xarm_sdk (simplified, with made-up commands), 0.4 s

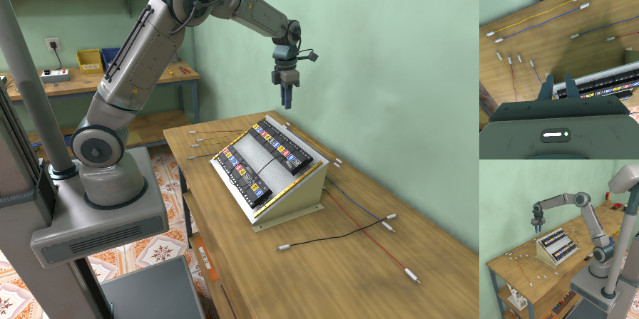R 635 65 217, 11 -2 -99, -20 -98 0, 24. Base. Camera 124 -675 564, 35 76 -55, 91 -41 1
arm.set_servo_cartesian([634.9, 64.7, 216.6, -179.9, -6.7, -11.7])
arm.set_gripper_position(183)
base.move(0.0, 0.0, 0.0)

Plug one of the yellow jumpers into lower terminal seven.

arm.set_servo_cartesian([667.7, 141.8, 163.2, -180.3, -27.6, -18.0])
